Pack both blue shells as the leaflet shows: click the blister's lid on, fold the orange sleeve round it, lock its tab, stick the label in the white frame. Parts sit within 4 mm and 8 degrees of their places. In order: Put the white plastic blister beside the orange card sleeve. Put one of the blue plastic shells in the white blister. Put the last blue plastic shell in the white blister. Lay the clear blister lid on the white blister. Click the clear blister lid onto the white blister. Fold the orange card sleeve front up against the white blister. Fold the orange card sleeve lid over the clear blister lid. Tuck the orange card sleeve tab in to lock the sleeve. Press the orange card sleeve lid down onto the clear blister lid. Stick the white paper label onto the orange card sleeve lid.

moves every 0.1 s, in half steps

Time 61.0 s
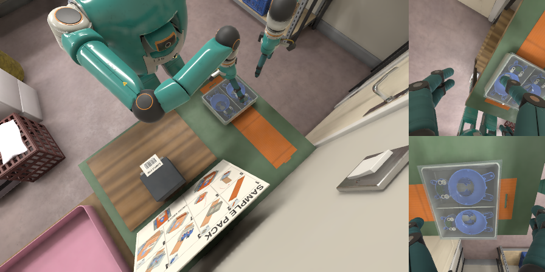C572 R516669358504600495437506577126t500403630i512595633m488597632e461618309 L555662375500600500449500414085t500552646i512450647m488450647e574603448

R439494579491498494500 L491520496500554500500
R439496579490498492500e526470522 L491518496500548500500t500502499
R440496577490500492500e534462530 L494510499500528500500
R442496573491500494500e537464537
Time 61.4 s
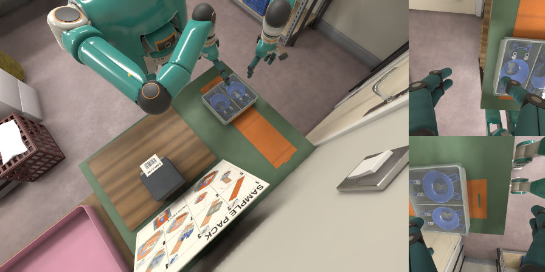C572 R503668374511599488437517576126t500403630i512595633m488597632e466613314 L553665374500600500423500436089t500554646i512447647m488447647e575605447

R454498557495500497500e531464536
R469496538497500497500e522470530
R485500519498500500500
hold
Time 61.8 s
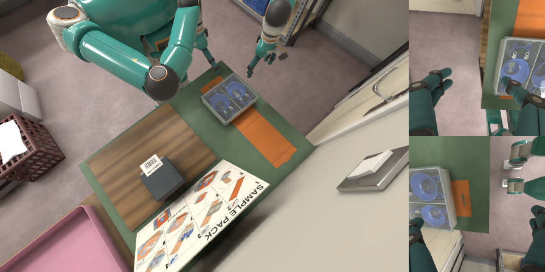C572 R496668383514598484438521575126t500403630i512595633m488597632e471608320 L553665375500600499423500436090t500554645i512447647m488447647e575605447

R500500500
hold
Rt500505504i500495503m500495502 L497500497
R503506497498500498500t500513510i500488508m500488508 L483504486
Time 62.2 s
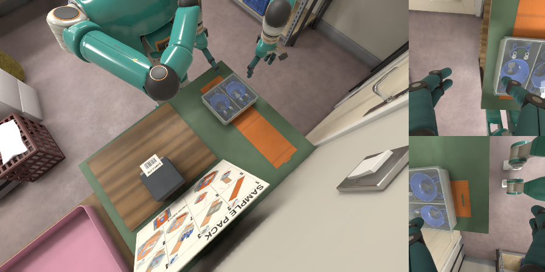C572 R496668383513598484438521575126t500404631i512594633m488595633e471608320 L553665374500600499424500436090t500554645i512447647m488447647e575605446

R505510495495500495500t500513510i500488509m500488509 L464508469e501510457
R506512493493500494500t500513509i500488509m500488509 L442514450e499518430
R504514493495500497500t500513507i500487507m500487508 L424516438
R504514493495500495500t500512505i500485505m500485506 L413518431
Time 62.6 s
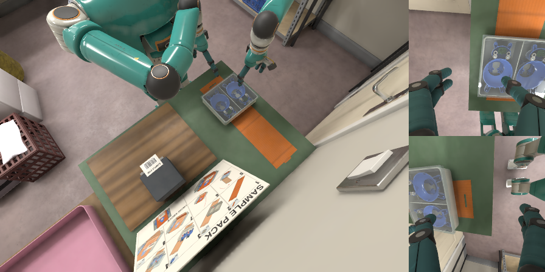C572 R497670382516597480438526574126t500420642i512580644m488581643e472609321 L541668365500600500423500436090t500554645i512447647m488447647e574609432

R506514493495500495500t500509503i500485503m500485504 L415518430
R506512493493500494500t500505501i500490501m500489501 L429520441
R505512495493500494500t500503500i500487500m500488500 L444524457
R505514495493500494500t500503500i500488500m500489500 L469528475
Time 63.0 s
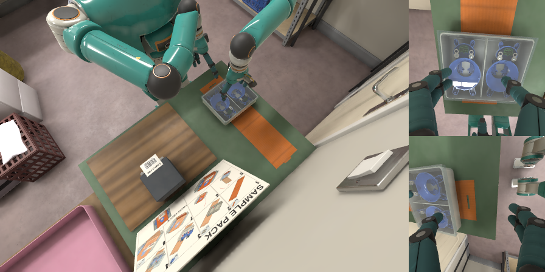C572 R498673381520595476439531573120t500429645i512565647m488566647e472609322 L527672353500600500423500436090t500554645i512447647m488447647e569615413

R504514493495500497500t500508500i500488500m500488500 L490530492
R504514493495500497500t500511500i500488500m500488500 L500524500
R506514493495500495500t500511500i500488500m500488500 L500516500
R505512495495500495500t500510500i500488500m500488500 L500516500
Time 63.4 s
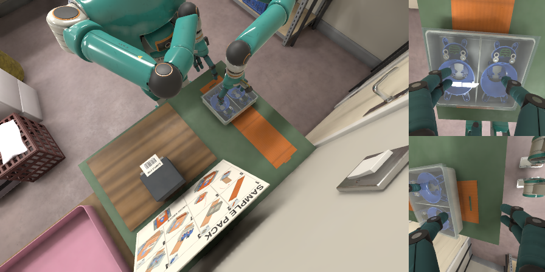C572 R499676379524593472441537572091t500440646i512548647m488549647e473610323 L524677350500600500424500436090t500554645i512446647m488446647e568618411

R506514493493500494500t500509500i500488500m500488500 L502520500m500501500
R506514493493500494500t500509500i500488500m500488500 Lt500501500i500501500
R506512493495500495500t500510500i500488500m500488500
R506512491495500497500t500510500i500488500m500488500 Li500502500
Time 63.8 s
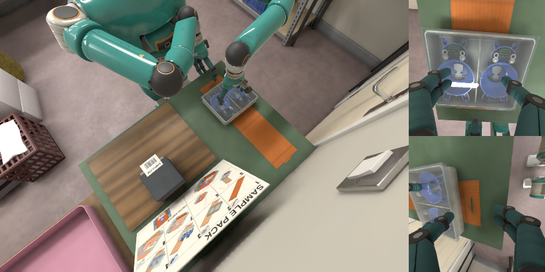C572 R500679378527591468442542570066t500451646i512534647m488535647e474611324 L524677350501600500424501436091t500554645i512446646m488446646e568618411

R506512491495500497500t500511500i500488500m500488500 Lm500502501
R505508495497500497500t500510500i500488500m500488500 Lt500501501
Rt500512500i500488500m500488500 Lm500503501
Rt500512500i500495500m500495500 Li500502500
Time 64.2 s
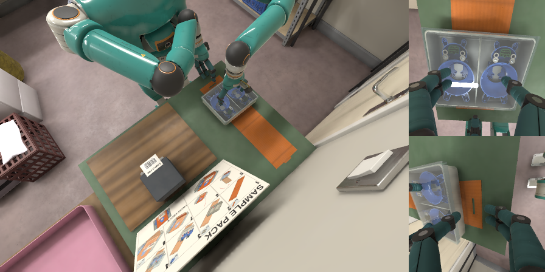C572 R501680377529589465443545569043t500462646i512522647m488523647e474612325 L524677350501600500424500436091t500554645i512446646m488446646e568618411

Rt500512500i500495500m500494500
Rt500513500
Rt500513500 Li500502500
Rt500504499i500496499m500495499 Li500503501
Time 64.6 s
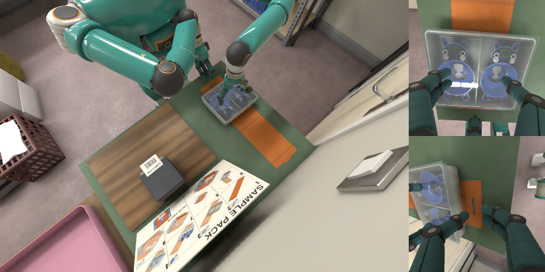C572 R501680377529589465443545569019t500479646i512515647m488516647e474611325 L524677350500600500424500436091t500554646i512447646m488446646e568618411

R500502498t500503500i500499500m500499500 Lm500503502
R503512497t500502500
R506522493t500503500i500501500
R506524493
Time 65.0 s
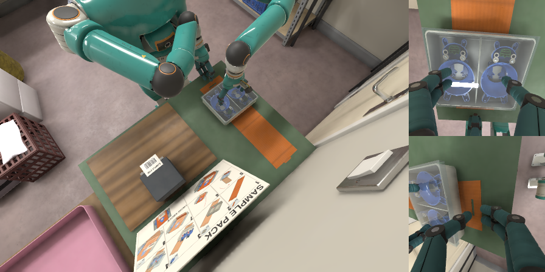C572 R501683376529589465443545569014t500483646i512514647m488515647e474613325 L524677350501600500424500436090t500554646i512447647m488446647e568618411

R506520493
R505516495
R503512497 Lm500504501
R502506498
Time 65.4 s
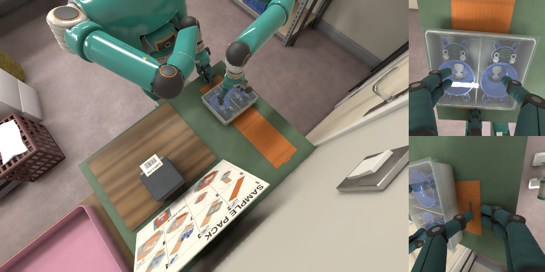C572 R502686375529589465443545569013t500484645i512514646m488514646e473615324 L524677350501600500424501436090t500554646i512447647m488447647e568618411

hold
Ri500502501 Lt500500499
Rm500502501
Rm500503501
R506504493i500503501 Li500501500
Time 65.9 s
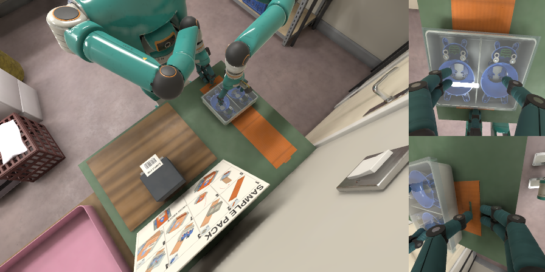C572 R502686375529589465443545569013t500484645i512514646m488513646e473615324 L524677350501600500424501436090t500555645i512447647m488447647e568618410

R508502490
R508502490m500503501 Lt500499501
R508502490m500503501
R508494492i500503502m500503501
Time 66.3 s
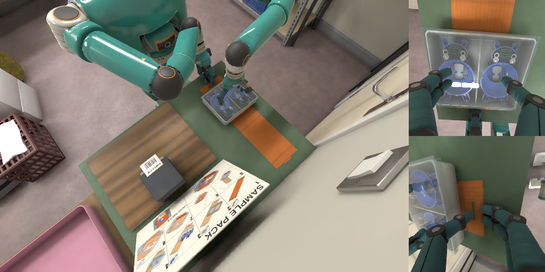C572 R503686374529589466443545569015t500484645i512516647m488516647e473614323 L524677350501600500424501436090t500554645i512447647m488447646e568618410

R506486491
R506478491
R508474490i500498499
R511474486i500496499m500497499
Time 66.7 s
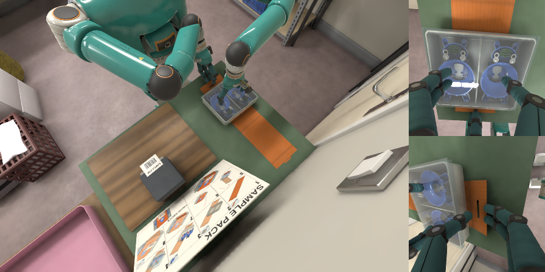C572 R504681373529589466443545569020t500484645i512521649m488520648e472612322 L524677350501600500424501436090t500554645i512447647m488447646e568618411

R514476483i500494498m500495499 Lt500499501
R517478479i500492497m500493498e494476490
R520482476i500491497m500492498
R523488472i500491497m500493498 Lm500505501
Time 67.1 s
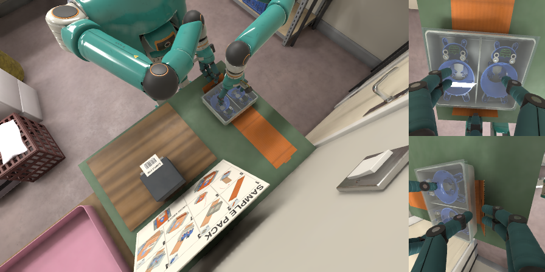C572 R507676370529589466443545569014t500484645i512515646m488514646e471607320 L524677350501600500424500436090t500554646i512447647m488446646e568618411

R523494470m500495499
R523498472i500499500m500499501 Lt500499500
R520500476i500502501m500501502
R512500484i500503501m500503502
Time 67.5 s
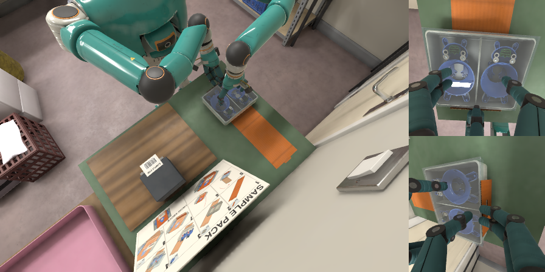C572 R511675365529589466443545569011t500484645i512514646m488510645e469606317 L524677350501600500424500436090t500554646i512447647m488447646e568618411

Rm500504502 Li500500501
R503502497m500504501 Lm500505502
Rm500505501
R502500498 L500516502t500496500i500503500m500507501
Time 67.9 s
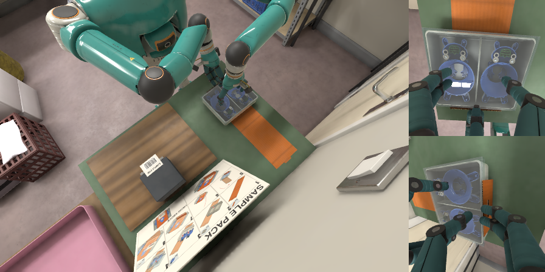C572 R511675364529589465443545569013t500484645i512515646m488512646e469606317 L524677350501600500424501436090t500554646i512447647m488446647e568618411

R498482500m500505502 L500498502t500488500i500511500m500512500
R492462500500498500500m500505502 L502478502m500511500
R477460476500482500500m500501500 L528466502494500507500t500491500i500511500m500511500
R461472444500462500500m500499499 L561468503489500514500t500496500i500511500m500512500
